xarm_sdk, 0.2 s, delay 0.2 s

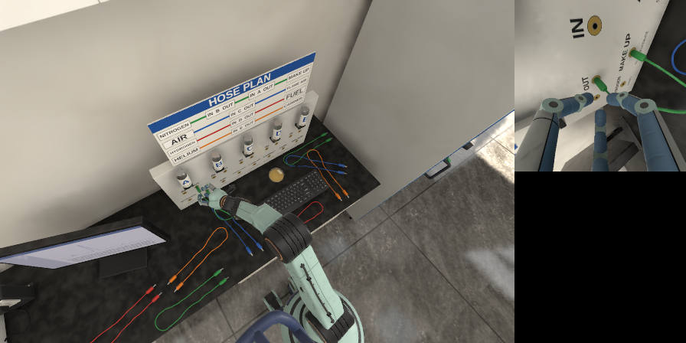R 650 148 191, 78 38 -50, -63 45 -64, 22, tips 0 -20 146, 16 10 146, -16 10 146. Base. Camera 168 169 1216, 39 -26 -89, -54 -84 1
arm.set_servo_cartesian([649.7, 148.1, 191.3, -128.0, 36.0, -88.6])
arm.set_gripper_position(134)
arm.move_thumb(0.0, -20.0, 146.2)
arm.move_index(16.3, 9.9, 145.9)
arm.move_middle(-15.9, 9.5, 146.2)
base.move(0.0, 0.0, 0.0)

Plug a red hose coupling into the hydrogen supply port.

arm.set_servo_cartesian([636.5, 148.3, 211.1, -127.9, 36.0, -88.6])
arm.set_gripper_position(165)
arm.move_thumb(0.0, -21.8, 146.1)
arm.move_index(19.0, 11.1, 146.0)
arm.move_middle(-18.7, 10.7, 146.4)
base.move(-0.1, 0.0, 0.0)
